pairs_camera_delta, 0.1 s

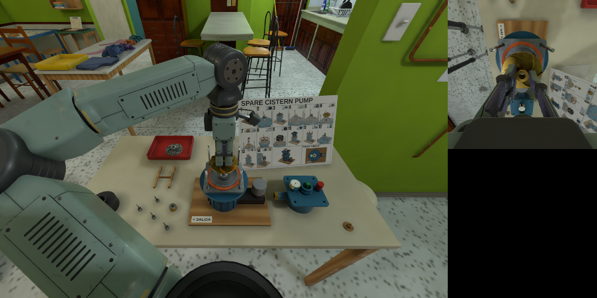R 0 20 500, 0 73 68, 0 -68 73, 24. Base. Head 0 43. Camera 593, 0 -73 -68

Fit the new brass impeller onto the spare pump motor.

position x=+0 y=+3 z=+3 grip=-10 | base forward=+0 left=+0 turn_left=+0.0
